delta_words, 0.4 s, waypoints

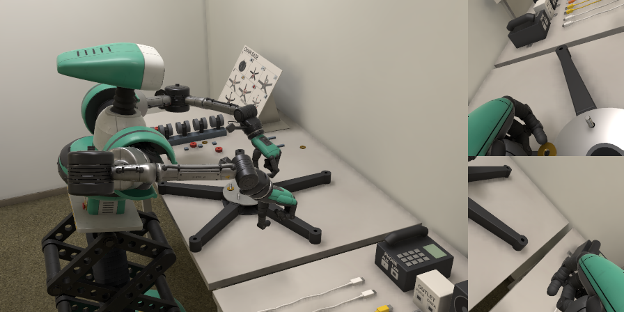R 81 770 1102, 0 100 0, 80 0 60, 17, tips 16 24 106, 17 69 108, 6 44 75, -10 40 67, -19 34 62. L 77 875 1524, -7 99 -14, -78 3 62, 9, tips 18 -30 107, 18 -62 109, 6 -44 64, -10 -42 58, -21 -41 52. Base. Camera 954, -1 46 89, 100 3 0

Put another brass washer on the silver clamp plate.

R right 0 close 1t501501500i500500500m500501500r500500500l501500500 L left 2 down 13 tipaway 0 close 9t500497498i501505498m500500500r500500500l501501501 B500500500
